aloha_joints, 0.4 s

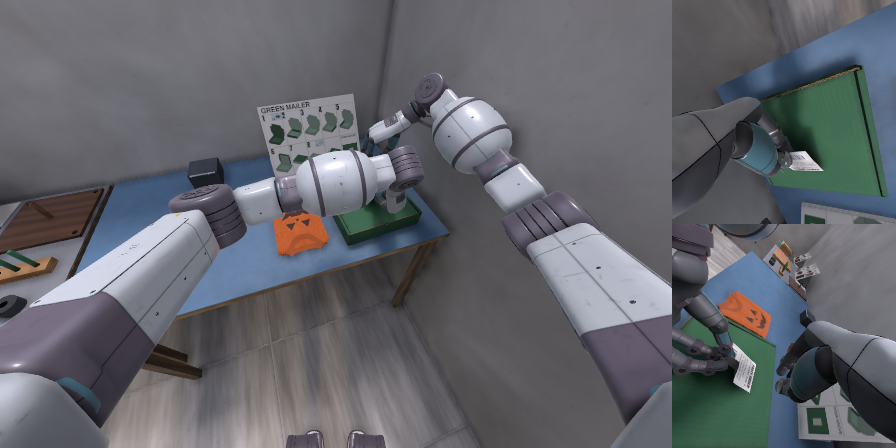R joints 83 27 -44 64 89 -82 -76, 875 -140 994, 20 9 -98, -11 99 7, 6, tips 21 45 153, 30 72 155, 6 71 154. L joints 87 10 -80 89 39 -81 -65, 770 -144 919, 81 30 -50, 26 57 78, 0, tips 22 -49 153, 30 -63 154, 6 -64 153. Torso joints 494. Base. Head 0 50. Camera 184 0 1456, 64 0 -77, 0 -100 0
[1.515, 0.172, -1.403, 1.547, 0.676, -1.416, -1.129, 0.00, 0.022, -0.049, 0.153, 0.030, -0.063, 0.154, 0.006, -0.064, 0.153, 1.450, 0.474, -0.775, 1.119, 1.553, -1.431, -1.325, 0.05, 0.021, 0.045, 0.153, 0.030, 0.072, 0.155, 0.006, 0.071, 0.154, 0.494, 0.000, 0.000, 0.000, 0.001, 0.874]

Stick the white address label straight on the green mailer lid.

[1.515, 0.171, -1.403, 1.547, 0.676, -1.417, -1.128, 0.00, 0.024, -0.056, 0.151, 0.029, -0.055, 0.151, 0.006, -0.063, 0.152, 1.478, 0.412, -0.775, 0.954, 1.624, -1.543, -1.426, 0.05, 0.021, 0.045, 0.153, 0.030, 0.071, 0.154, 0.006, 0.072, 0.154, 0.494, 0.000, 0.000, 0.000, 0.001, 0.874]
